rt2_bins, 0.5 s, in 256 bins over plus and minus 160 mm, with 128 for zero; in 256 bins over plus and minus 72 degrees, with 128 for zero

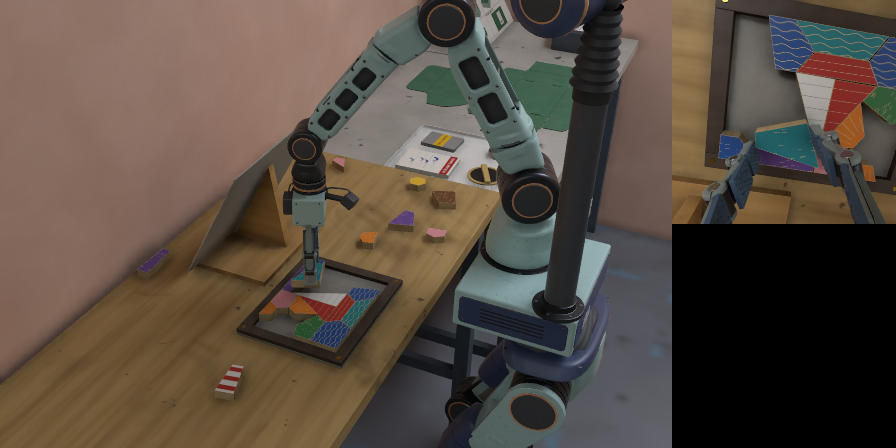R 413 129 68, 0 0 -100, -42 91 0, 61. Base. Camera -299 1390 1086, 39 -75 -54, -89 -46 -1

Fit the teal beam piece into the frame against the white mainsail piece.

0 129 128 122 128 128 128 153 128 128 128
